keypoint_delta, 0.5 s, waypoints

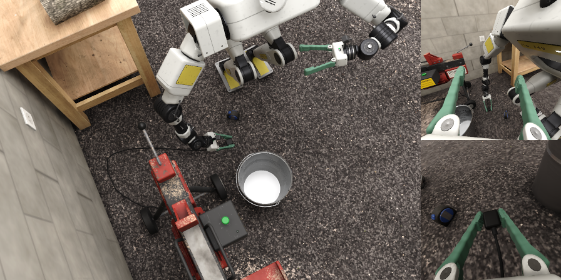R -15 2200 735, 76 62 19, 24 0 -97, 35. L 300 1508 854, -99 13 -7, -4 28 96, 124. Camera 2295, -5 95 32, 100 6 0

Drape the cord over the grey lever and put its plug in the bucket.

R491437519519498446493498467 L500500500501500500501500500
